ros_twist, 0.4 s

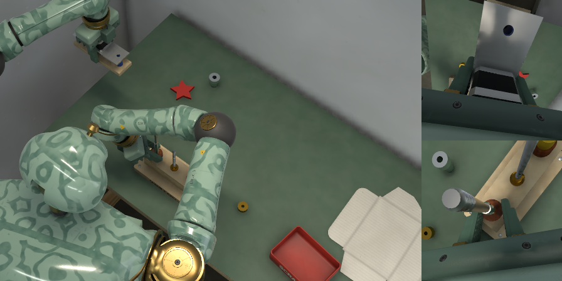R 456 -50 79, 25 -48 -84, -88 -48 1, 29. L 613 152 235, 0 0 -100, 94 -33 0, 48. Base. Camera -310 -382 1578, 49 12 -86, 31 -95 4

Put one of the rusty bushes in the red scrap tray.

right_twist: {linear: {x: -0.002, y: 0.000, z: 0.117}, angular: {x: 0.01, y: 0.00, z: -0.17}}
right_gripper: {position: 0.000}
left_twist: {linear: {x: 0.000, y: 0.000, z: 0.000}, angular: {x: 0.00, y: 0.00, z: 0.00}}
left_gripper: {position: 0.038}
cmd_vel: {linear: {x: 0.000, y: 0.000}, angular: {z: 0.000}}
